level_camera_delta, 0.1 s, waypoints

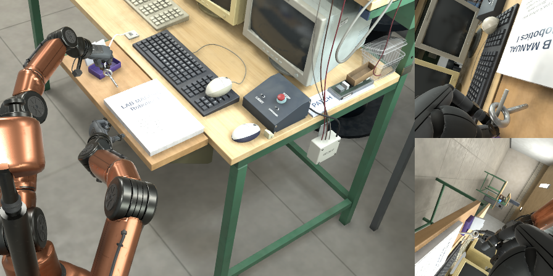R -175 1292 1299, 57 42 71, -77 -5 64, 35, tips 13 6 105, 13 72 105, 5 37 62, -8 34 55. L -233 1321 1615, 7 95 31, -92 18 -34, 0, tips 12 -34 105, 14 -42 105, 5 -38 53, -8 -36 47. Camera 1399, 5 71 70, 100 -8 0

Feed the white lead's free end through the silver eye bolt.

R500500500501500500500t500500500i500500500m499500500r500500499 L493500503500500500500t502483493i503517493m500500500r500501501
